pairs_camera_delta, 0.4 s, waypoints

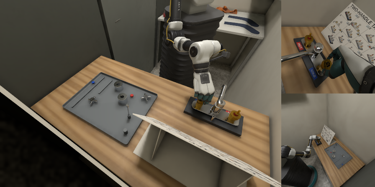R 297 24 606, 16 63 76, 4 76 -65, 23, tips 15 19 124, 15 70 125, 6 45 63, -10 43 56, -22 42 51. Base. Camera 589, -4 -65 -76

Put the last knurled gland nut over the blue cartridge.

position x=+1 y=+6 z=+7 grip=-15 thumb thumb_x=+1 thumb_y=+13 thumb_z=-2 index index_x=+2 index_y=-12 index_z=-3 middle middle_x=+0 middle_y=+0 middle_z=+0 ring ring_x=+0 ring_y=-1 ring_z=+0 little little_x=+0 little_y=+0 little_z=+0 | base forward=+0 left=+0 turn_left=+0.0
